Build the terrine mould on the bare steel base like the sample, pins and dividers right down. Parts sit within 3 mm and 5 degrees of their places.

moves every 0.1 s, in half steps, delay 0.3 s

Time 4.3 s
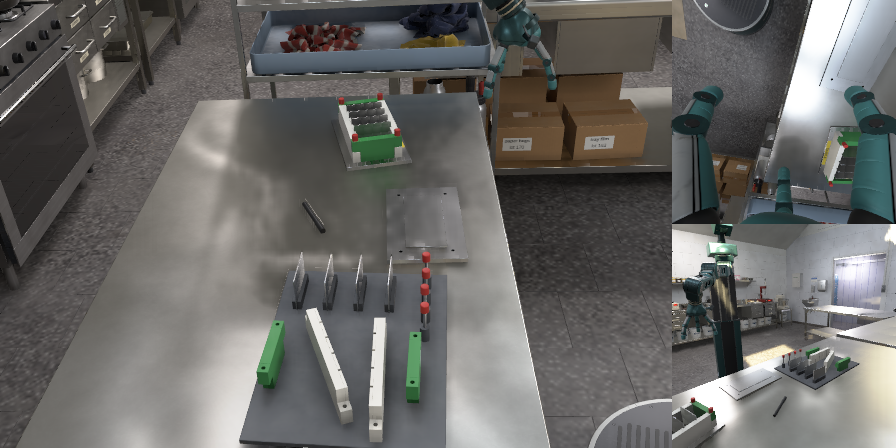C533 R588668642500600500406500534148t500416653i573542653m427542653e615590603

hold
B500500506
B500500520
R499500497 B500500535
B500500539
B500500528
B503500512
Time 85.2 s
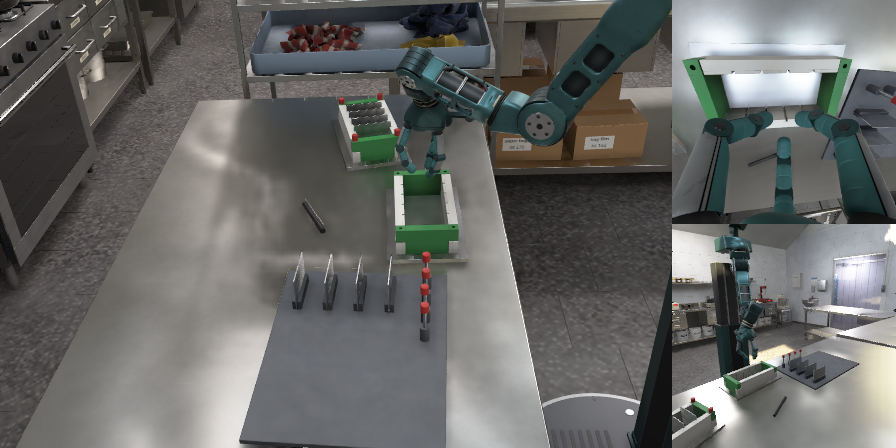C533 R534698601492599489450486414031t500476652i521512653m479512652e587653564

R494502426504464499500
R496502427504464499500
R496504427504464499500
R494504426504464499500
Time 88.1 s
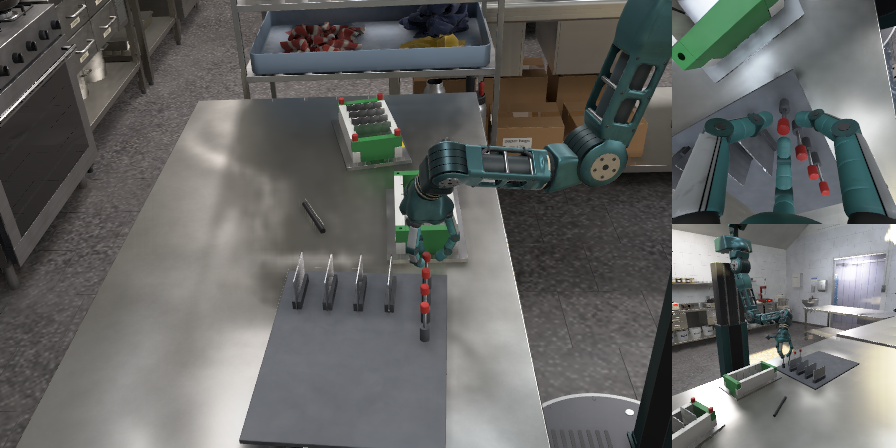C533 R530713545500600500542500409031t500476652i521512653m479512652e603661541

Rt500505500i495497500m504497500
Rt500505500i495497500m505497500
Rt500505500i495497500
Rt500505500i495497500m505497500
Rt500505500i495497500m505497500
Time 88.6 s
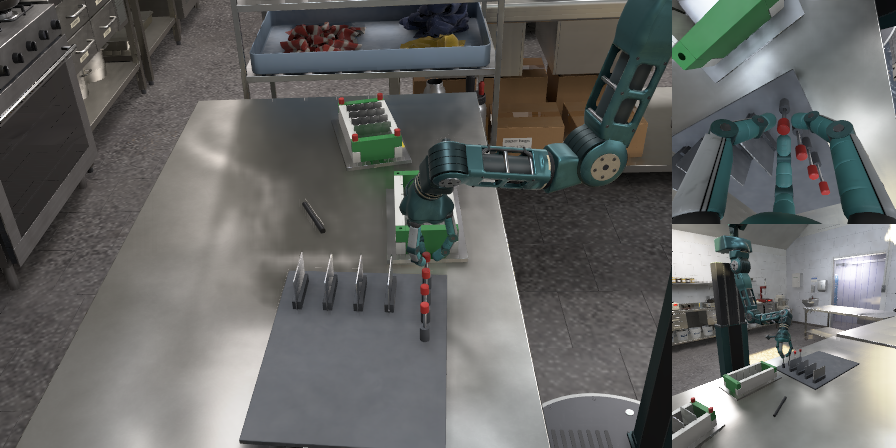C533 R530713545500600500542500409021t500481652i516509653m483510653e603662541

Rt500503498i494497497m505497497
Rt500510494i485492490m514492491
Rt500517490i478487483m522487484
Rt500518489i477486482m523486483
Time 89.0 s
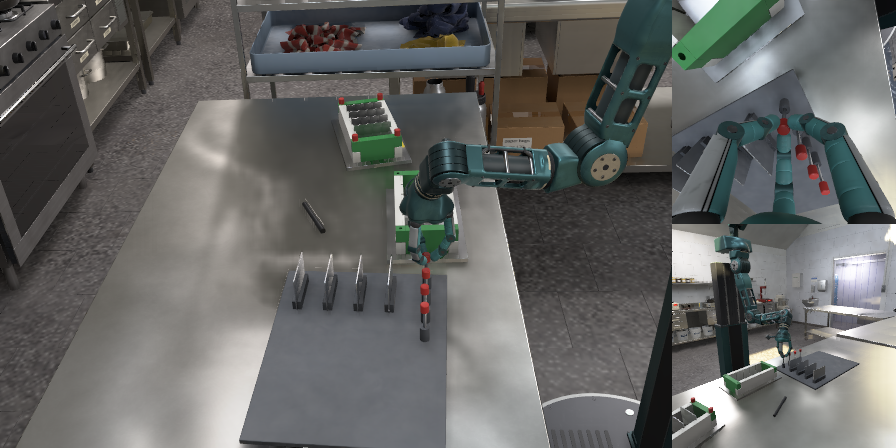C533 R530713545500600500542500409012t500486653i512507654m487507654e603661541

Rt500518490i477487484
hold
R500496500
R500482500
R498468499
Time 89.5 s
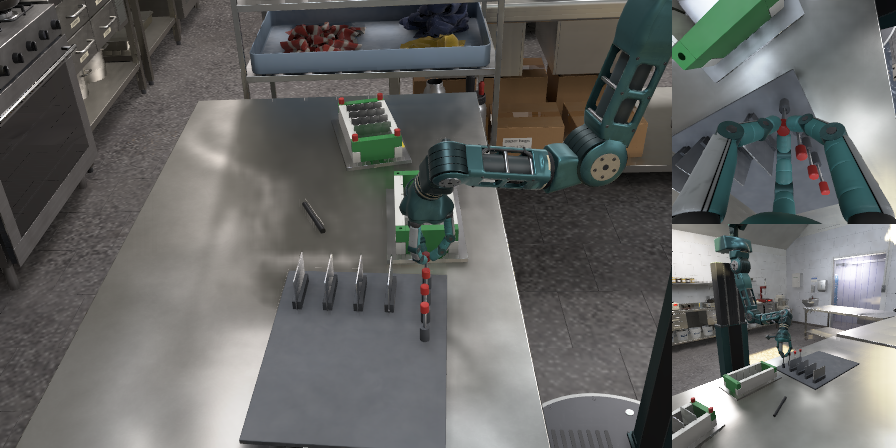C533 R530713545500600500542500409009t500487651i510506652m488507652e603662541

R500456500
R500448500
R500434500
R499426502
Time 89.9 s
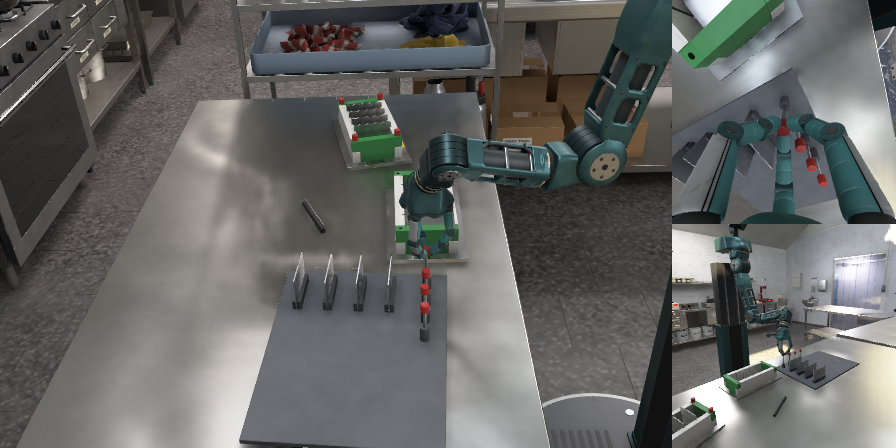C533 R530709545500600500542500409009t500487651i510506652m488507652e602661541

R499434502
R500452500
R498476499
R500492500
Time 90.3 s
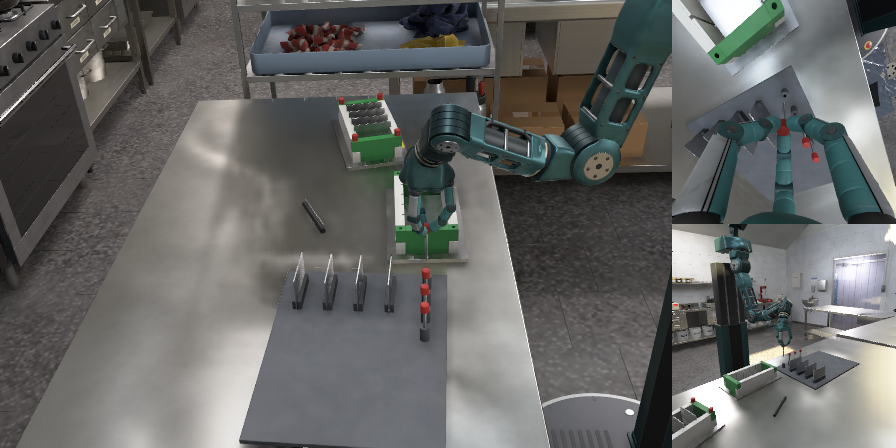C533 R530695545499600500542500409009t500487651i510506652m488507652e599661540

hold
hold
R504490518
R508480539500504500500
R514476569500506500500
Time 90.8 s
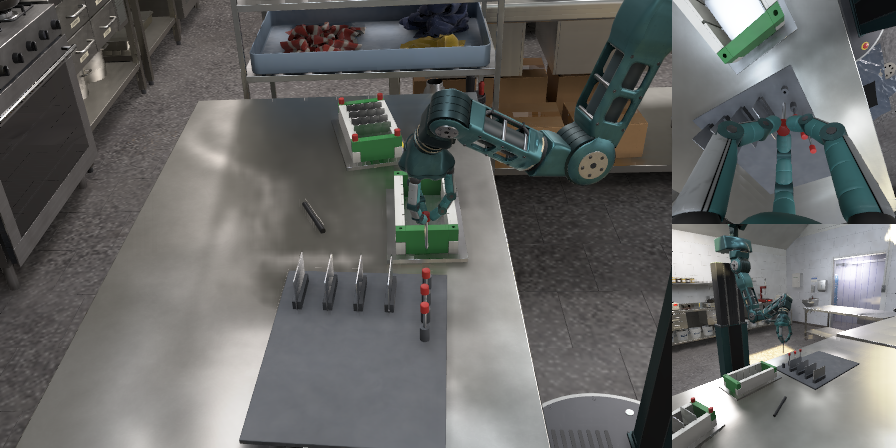C533 R530690545500600500542500409009t500487651i510506652m488507652e597660540

R521482592500508500500
R524488606500508500500
R525492610500510500500
R525496610501510503500
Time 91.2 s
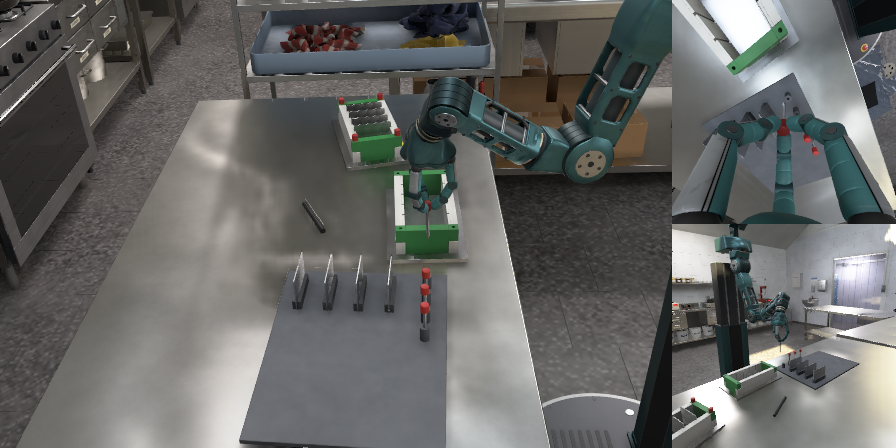C533 R532687553500600500540500408009t500487651i510506652m488507652e597660542

R526500609501510503500
R526504609502510501500
R523506610502510501500
R523508610502508501500
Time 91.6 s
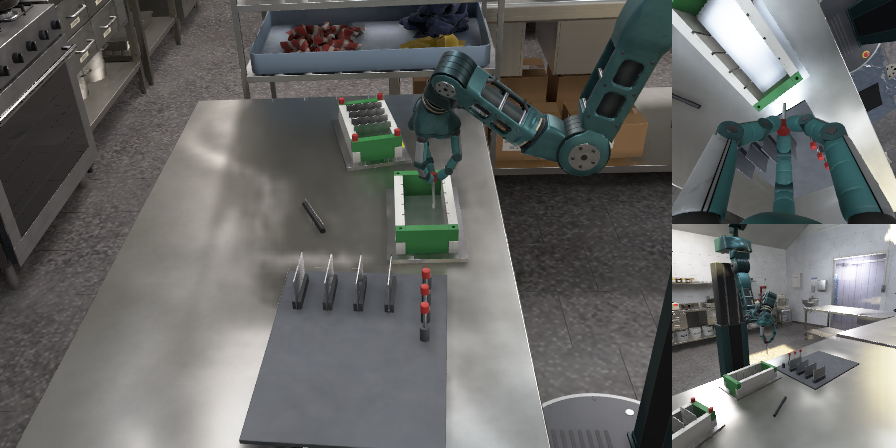C533 R537685576499600499533499406009t500487651i510506652m488507652e600661549

R523510610502508501500
R526516609502510501500
R524518606501510503500
R523522603501508503500
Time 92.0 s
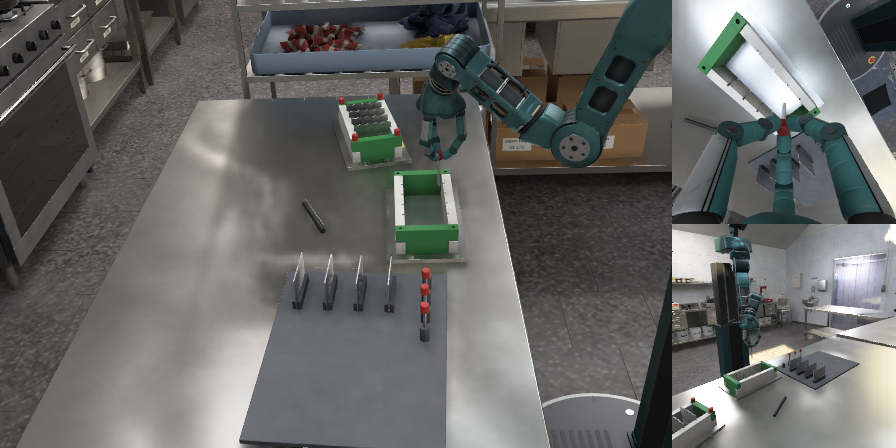C533 R542686599498600499527500404009t500487651i510506652m488507652e600660557

R520526594502508501500
R516528569502506501500
R509526541502504501500
R504520518
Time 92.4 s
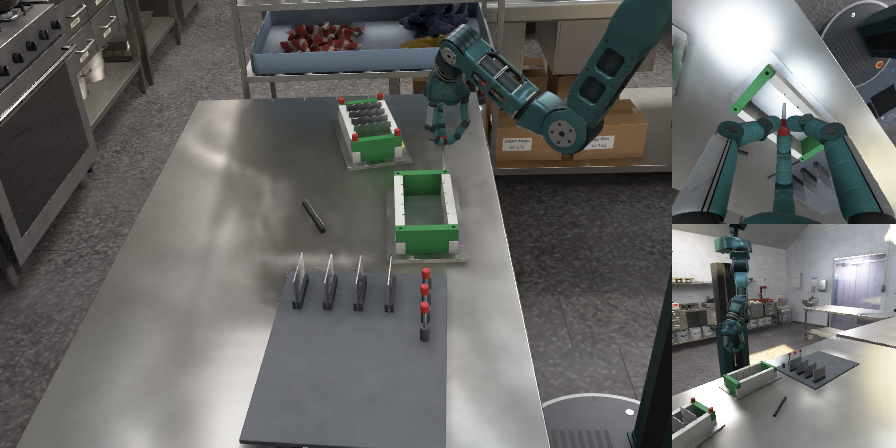C533 R548690622497600499521500402009t500487651i510506652m488507652e599658566

R501510504
R500504500
hold
R500502500
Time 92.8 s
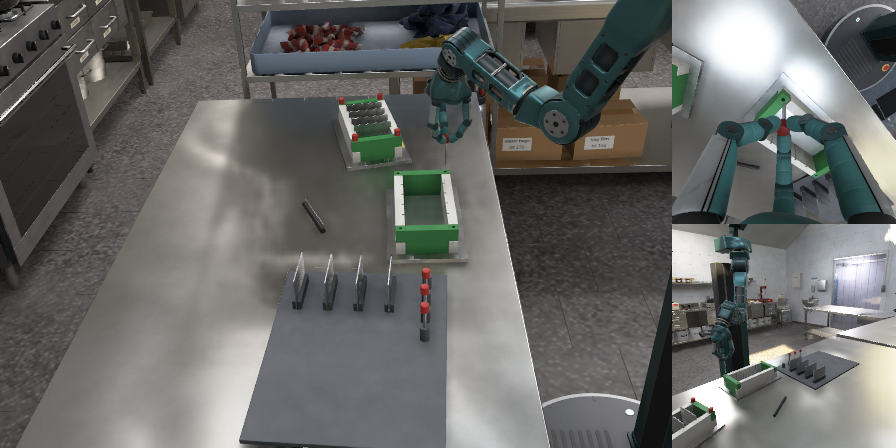C533 R550696633497600499517500402009t500487651i510506652m488507652e599656570

hold
hold
hold
R501502498
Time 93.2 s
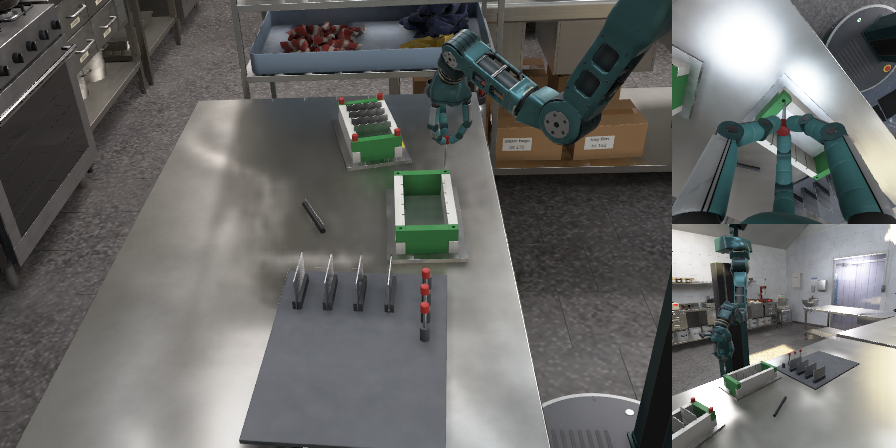C533 R550696633497600500517501402009t500487651i510506652m488507652e599657570

R500506500
R500510500
R499512502
R500512500
R500512500
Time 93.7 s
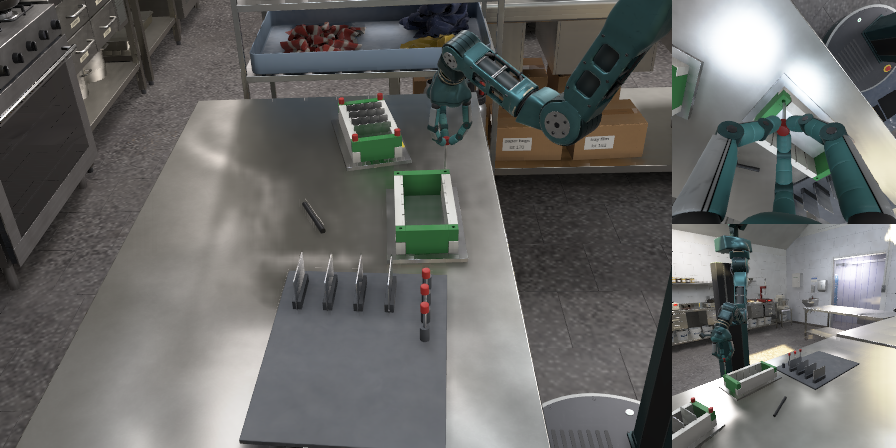C533 R550697633497600500517500402009t500487651i510506652m488507652e599657570

R501512498
R501512498
R500512500
R498512499
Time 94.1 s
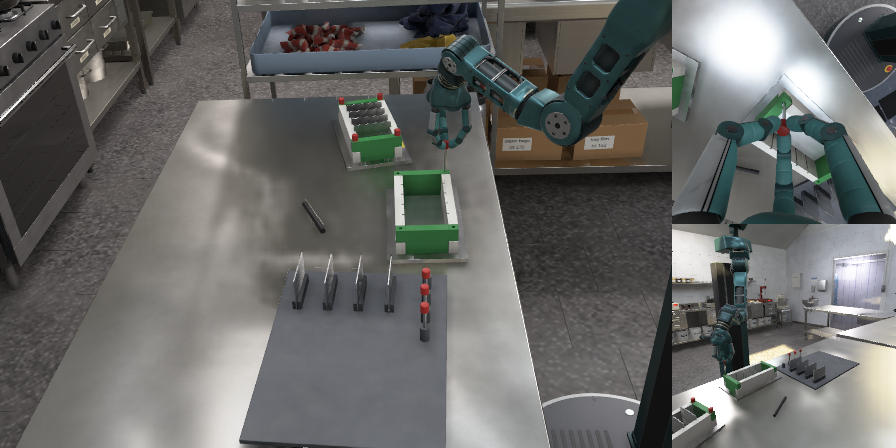C533 R550700633497600500517500402009t500487651i510506652m488507652e600657569

R499512497
R501512498
R500510500
R500510500
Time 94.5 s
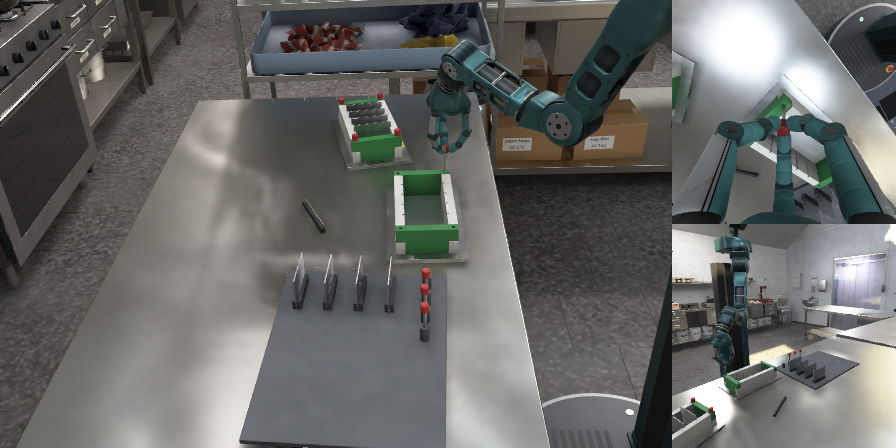C533 R550702633497600500517500402009t500487651i510506652m488507652e600657569

R500512500
R501512498m523486483
R500512500
R500512500m523486483
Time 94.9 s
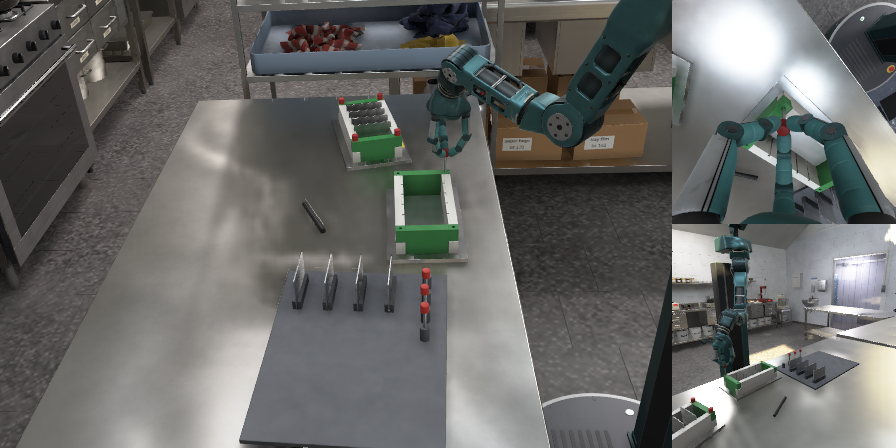C533 R550705633497600500517501402009t500487651i510506652m488507652e600657569

R500512500m523486483
R500510500t500517491m522486484
R500510500m522486484
R500512500i478487484m523485483
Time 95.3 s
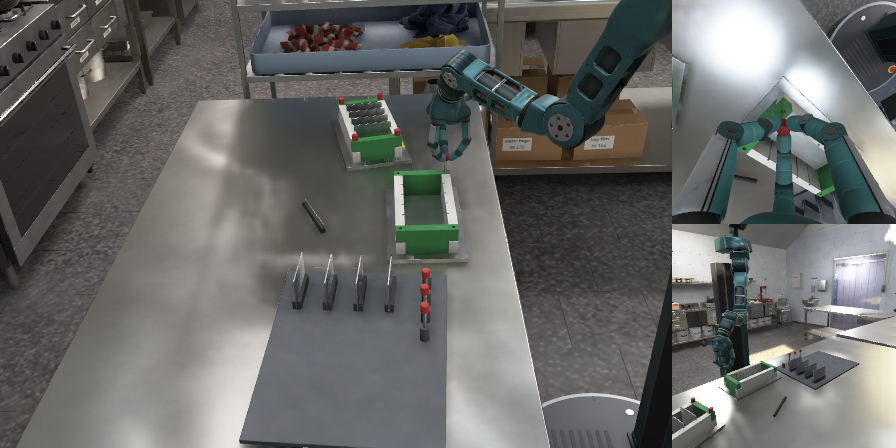C533 R550707633497600500517500402009t500487651i510506652m488507652e601658568

R500512500m522485483
R500512500m522485483
R501512498m522485483
R501512498m522485484
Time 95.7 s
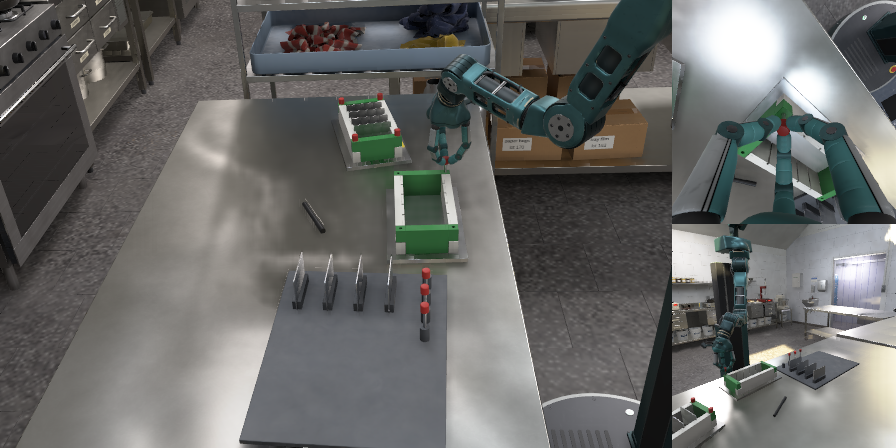C533 R550710633497600500517500402009t500487652i510506652m488507652e601658568

R500512500m522485484
R500512500m522485484
R500510500m522485484
R500510500m522485484
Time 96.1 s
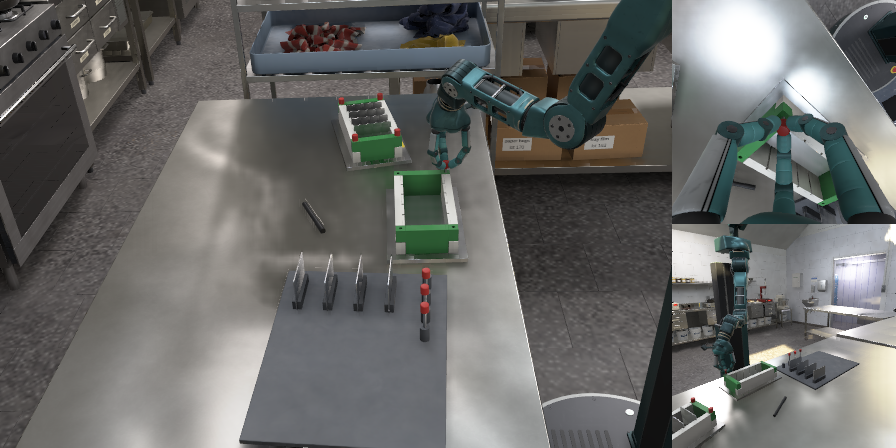C533 R550712633497600500517501402009t500487652i510506652m488507652e601658568

R500510500m522485484
Rm522485484
Rm522485484
Rm522485484
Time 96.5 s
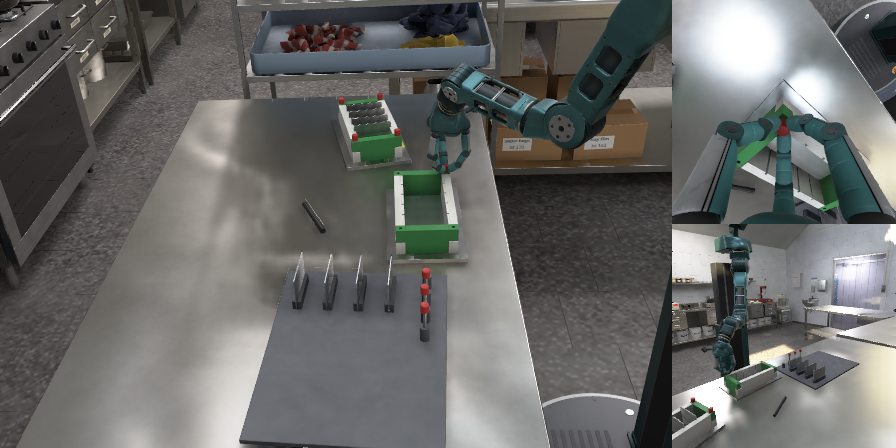C533 R550715633497600500517500402009t500487652i510506652m488507652e601658568

Rm522485484
Rt500509496i488493493m512492493
Rt500499500i499500500m501500500
Ri501500500m499500500
Rt500499500i501501500m499501500
Rt500498499i501501499m499501499
Ri502501499m498501499
Rt500497500i503502500m497502500
Ri502501500
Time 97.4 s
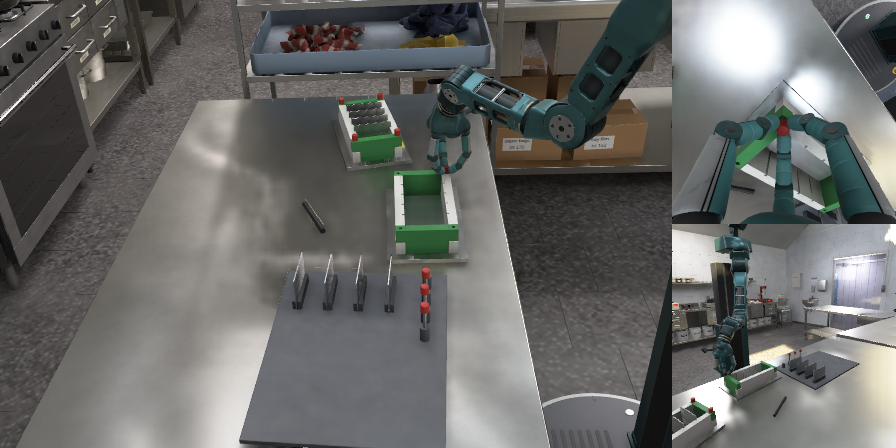C533 R550715633497600500517501402013t500485652i512507653m486508653e601658568

Rt500499500i503502500
Ri502501500
hold
hold
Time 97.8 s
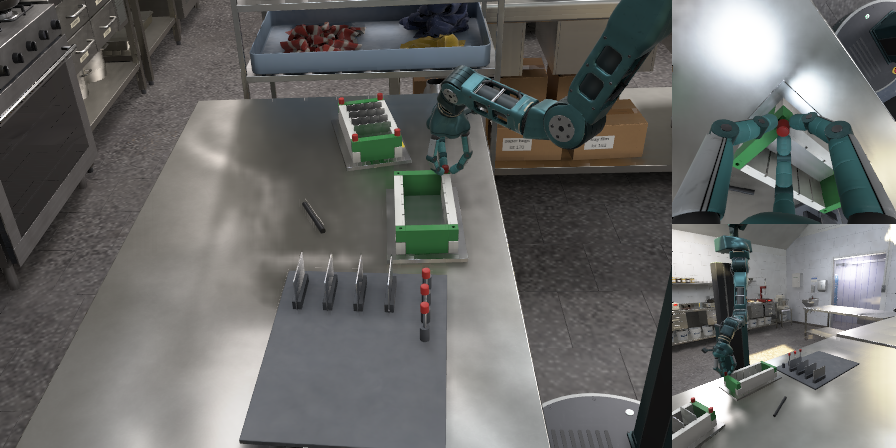C533 R550715633497600500517500402019t500482652i515509652m484509652e601658568

R500478500t500496500i503502500m497502500
R499456496t500494501i505503500m494503500
R493442472500492500500m496502500
R487440445498484499500
R484452418498476499500
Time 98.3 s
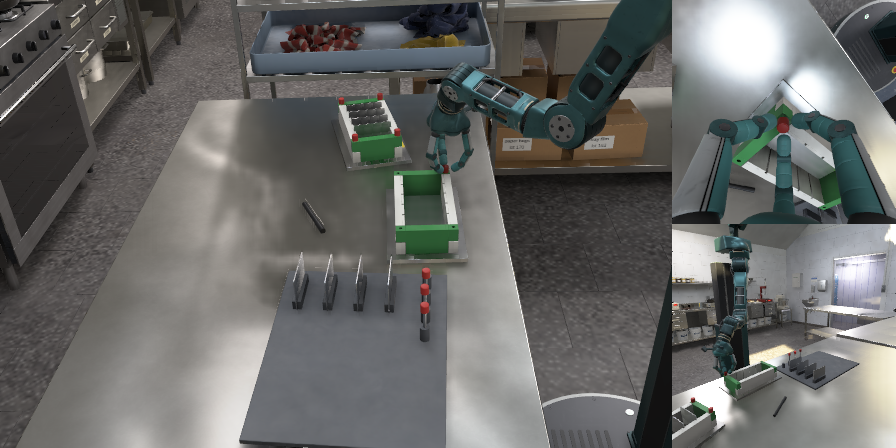C533 R550712633497600500517501402024t500480651i518510652m482510652e601658568

R479466402500470500500
R478480393501468498500
R478486393499468497500
R476490392498468499500
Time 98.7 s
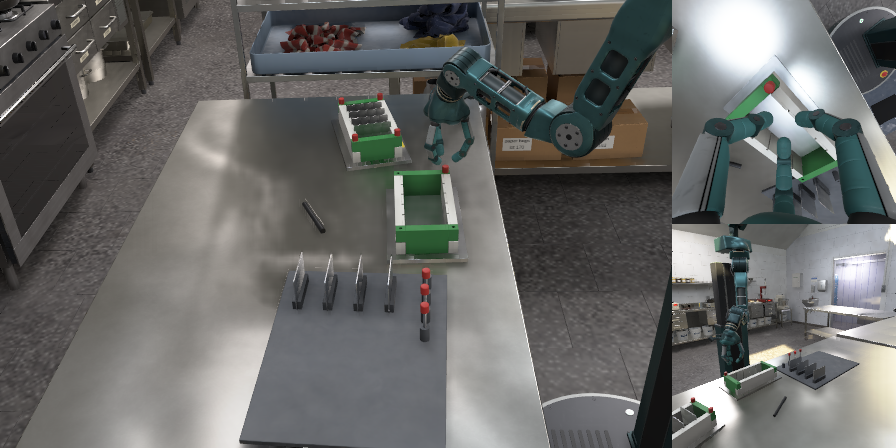C533 R547701620497600500530500405031t500476652i521512652m479512652e603659563

R476492392498468499500
R478496393498468499500
R476498392498468499500
R476502392498468499500
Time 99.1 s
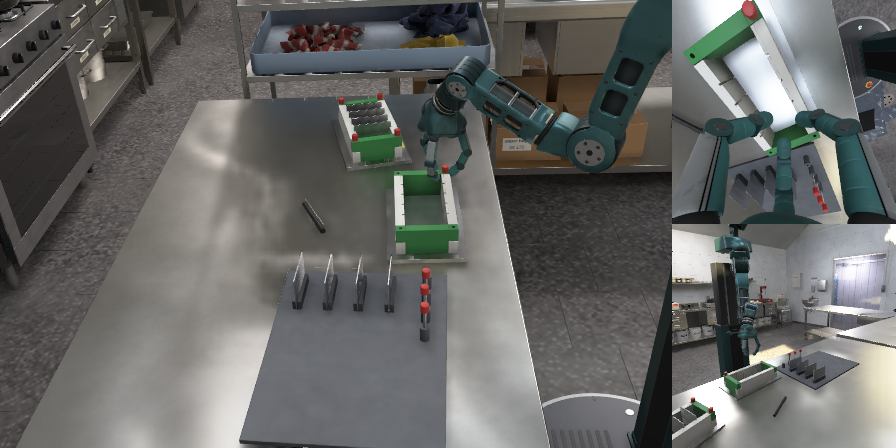C533 R542698597498600500552501414031t500476652i521512652m479512652e607662554

R476502392500468500500
R476506392500466500500
R478508393498466499500
R478510393498468499500
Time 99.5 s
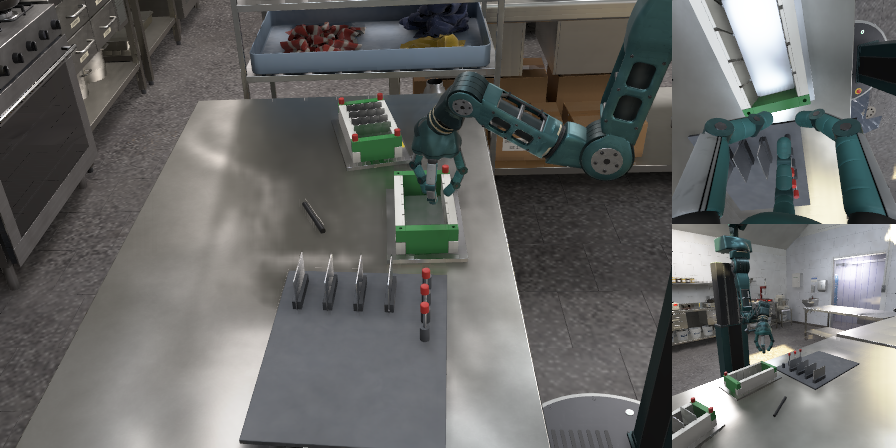C533 R537698574499600500570500429031t500476652i521512652m479512652e610663548

R477514395500470500500
R476518398500470500500
R479522408498472499500
R486524431498478499500
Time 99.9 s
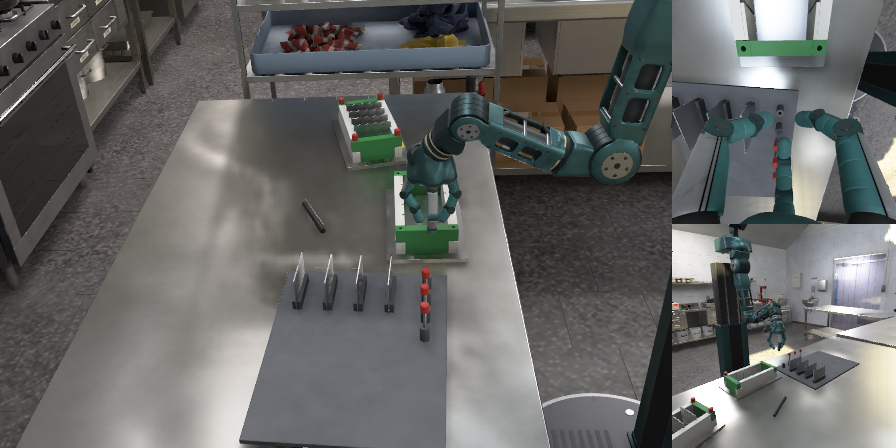C533 R533700551500600500585500448031t500476652i521512652m479512652e611663544

R490522456497486501500
R496518480
R499510496
R499506502500500500500
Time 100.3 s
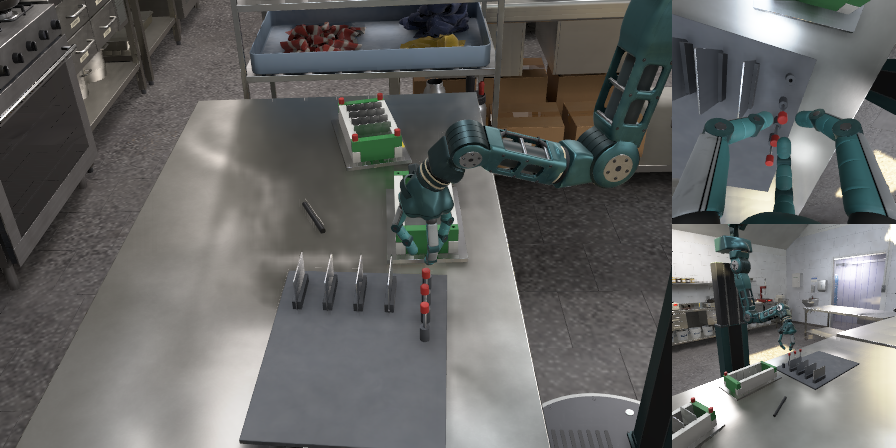C533 R529705534500600500593500464031t500476652i521512652m479512652e608663541

hold
hold
R500500500
hold
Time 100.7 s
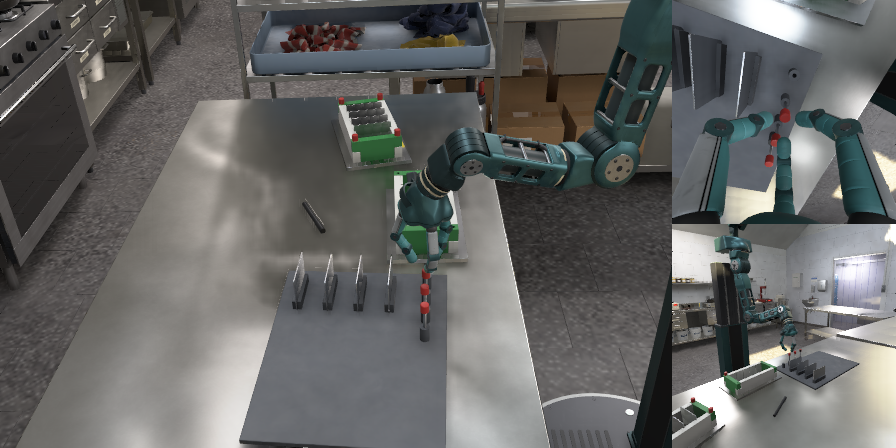C533 R528707532500600500594500466031t500476652i521512652m479512652e608663541

hold
R504516501
R504530501
R504534501
R500524500
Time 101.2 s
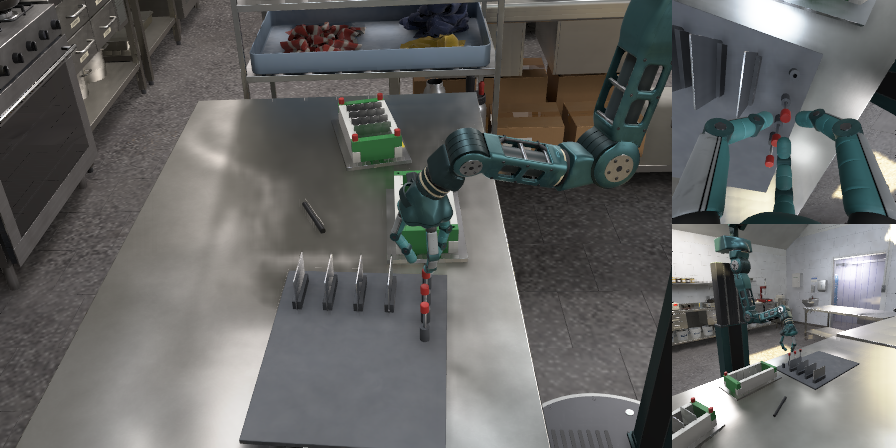C533 R528707532500600500594500465031t500476652i521512652m479512652e608663541

R500514500
hold
hold
Rt500502500i499499500m501499500
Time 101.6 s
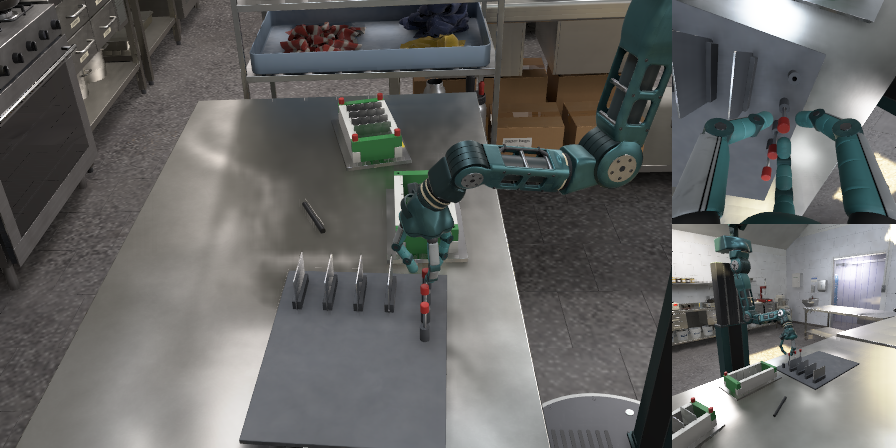C533 R529713533500600500594500465031t500476652i521512652m479512652e609663541

Rt500504500i497498500m503498500
Rt500504500
Rt500504500i497498500m503498500
Rt500504500i497498500m503498500
Rt500504500i497498500m503498500
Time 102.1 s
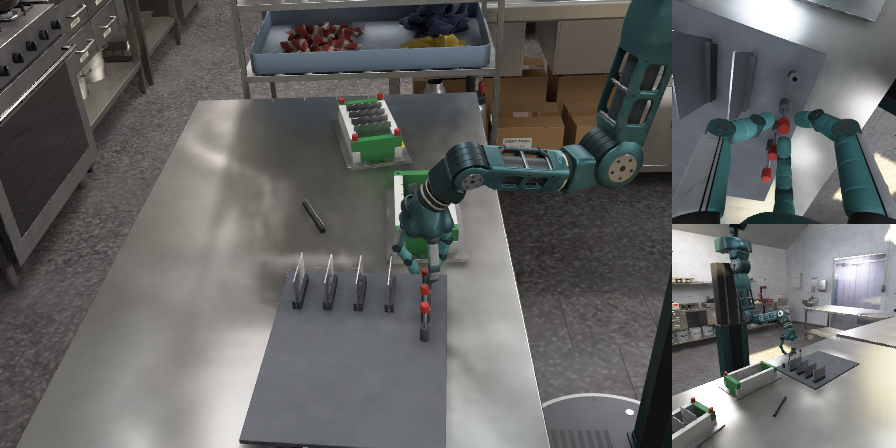C533 R529713533500600500594500465027t500479652i520511652m481511652e610663541

Rt500504500i497498500m503498500
Rt500504500i496498500m504498500
Rt500504500
Rt500504500i496498500m504498500
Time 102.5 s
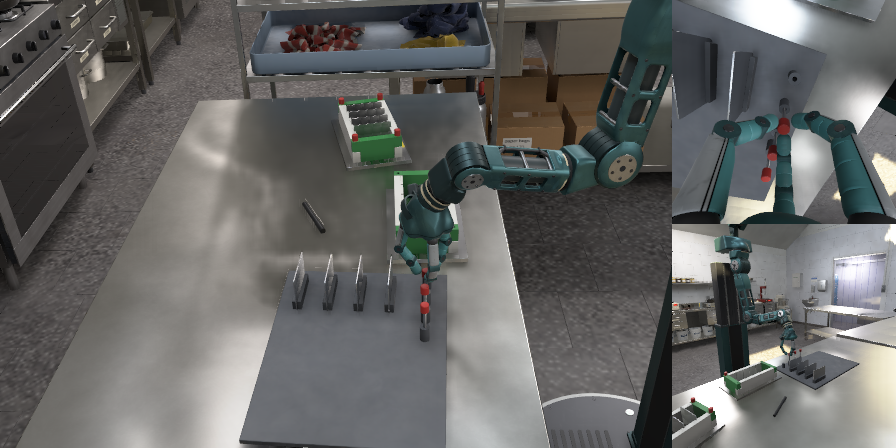C533 R529713533500600500594500465019t500484652i516509652m484509652e610663541

Rt500501500i499499500m501499500
Rt500507496i490494495m510495495
Rt500514492i482490488m518490488
Rt500518489i477487483m523487483
Ri478487484m522487484
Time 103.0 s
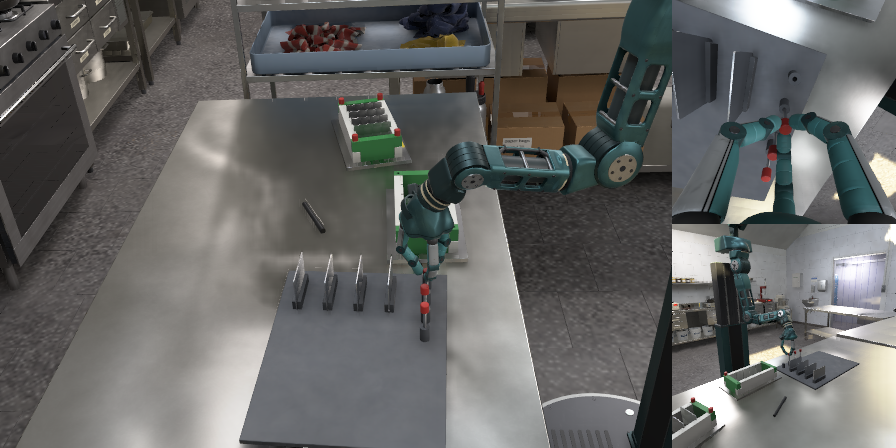C533 R529713533500600500594500465013t500487653i514508653m487508653e610663541

Rm522488485
R500498500i478488485
R500484500
R500468500
R500456500
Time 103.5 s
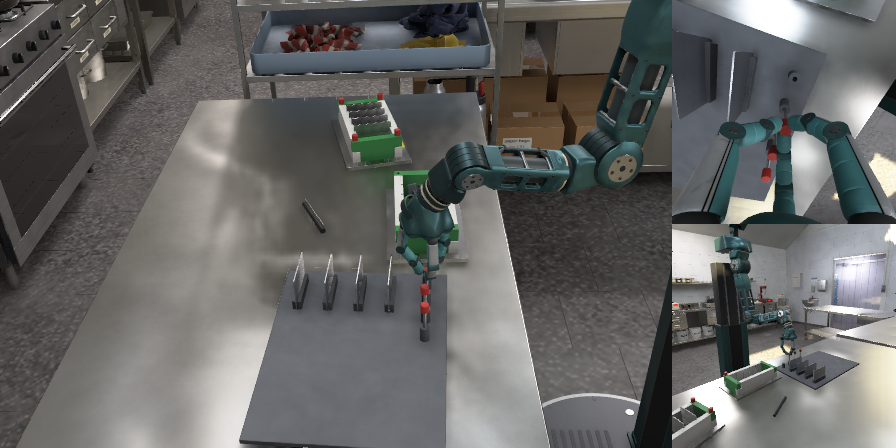C533 R529713533500600500594500465009t500489651i512507651m488507651e610663541

R500448500
R500434500
R500424500
R500434500
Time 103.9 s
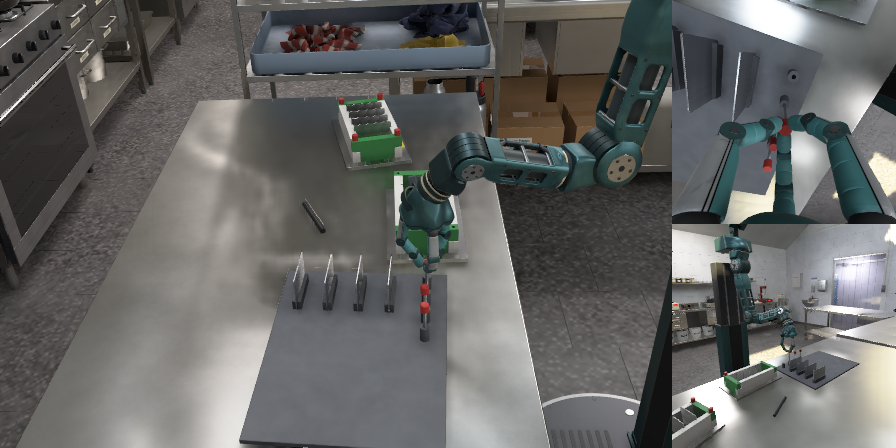C533 R529708533500600500594500465009t500489651i512507651m488507651e609663541

R500454500
R500476500
hold
hold
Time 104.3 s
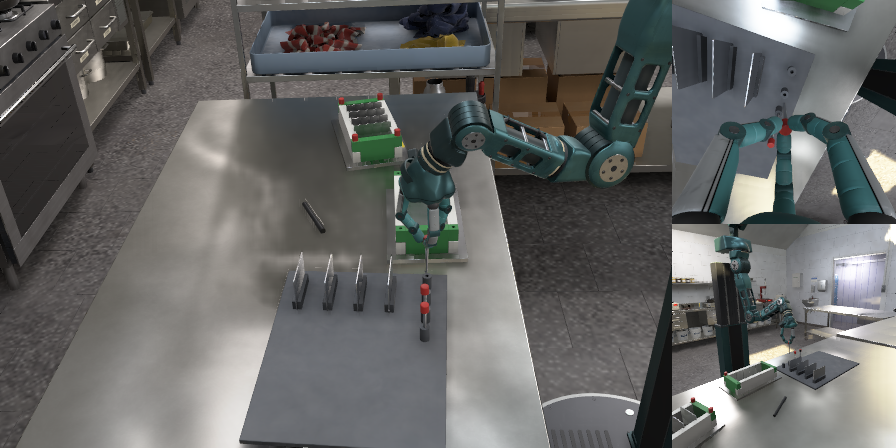C533 R529693533499600500594500466009t500489651i512507651m488507651e605662540

R500500500
R499498502
R498488518500504500500
R496480541500510500500
R495478570500516500500
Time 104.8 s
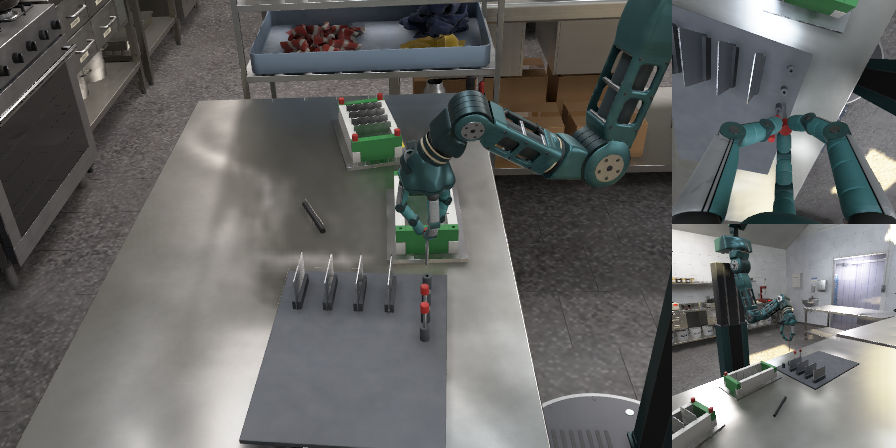C533 R529690533500600500594500465009t500489651i512507651m488507651e603662540

R495482594501520498500
R494488608501524498500
R493492612500526500500
R490496613500526500500
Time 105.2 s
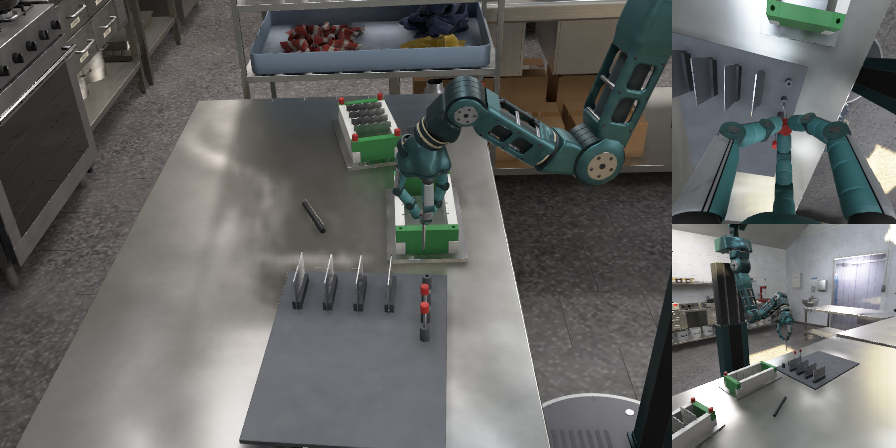C533 R528686543500600500591500458009t500489651i512507651m488507651e602661541

R492498614500524500500
R493500612500524500500
R493502612500524500500
R490504613503524499500
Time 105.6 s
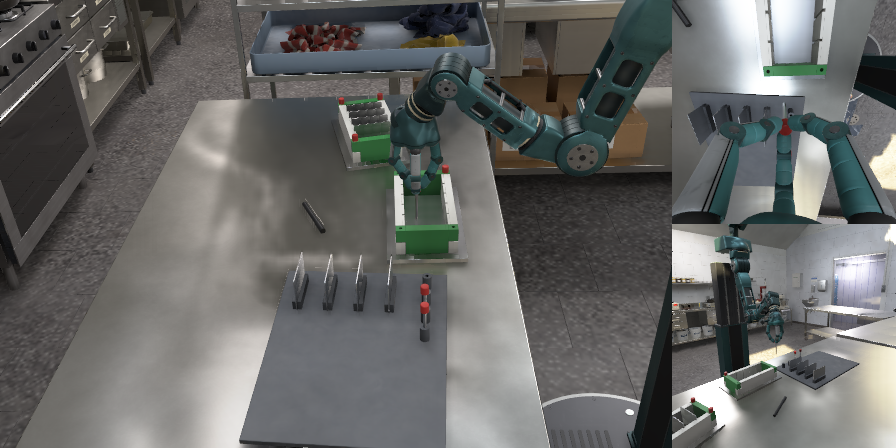C533 R527685567500600499581499442009t500489651i512507651m488507651e598660548

R491508611503526499500
R491510611500526500500
R493512612500524500500
R493514610502524501500
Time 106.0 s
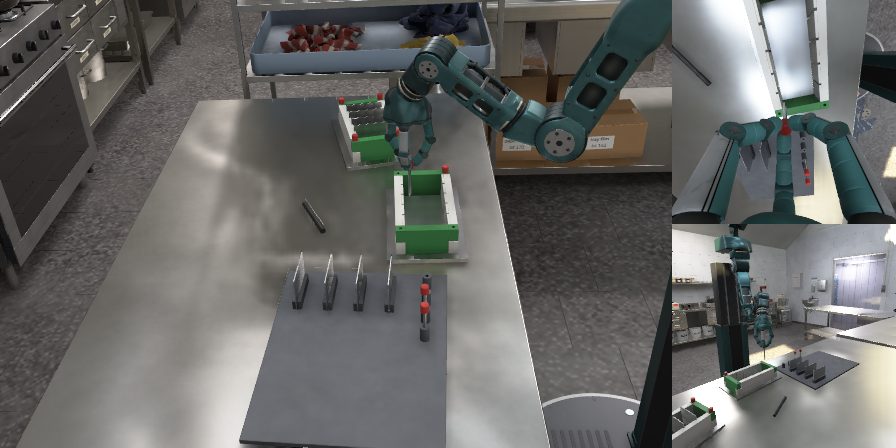C533 R525686591501600498570498428009t500489651i512507651m488507651e592657556

R493516610502524501500
R493520606500524500500
R492524597500522500500
R494526572502516501500
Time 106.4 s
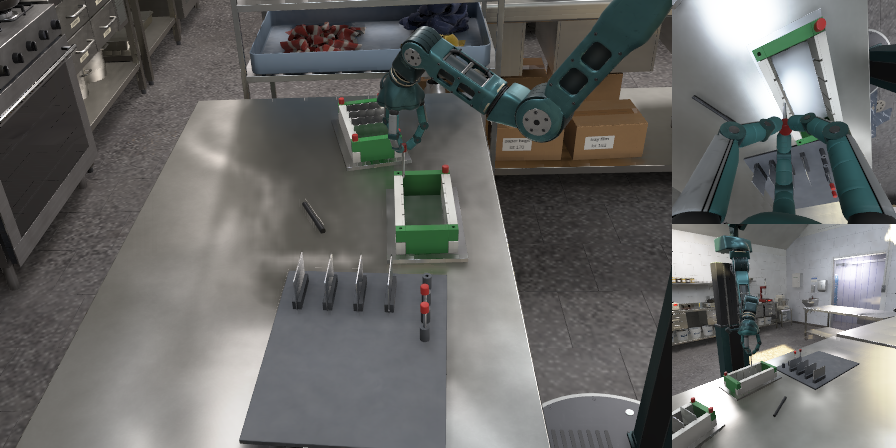C533 R524689615501600498555498417009t500489651i512507651m488507651e587652567

R497526545502510501500
R498518518
R499510504502502501500
hold
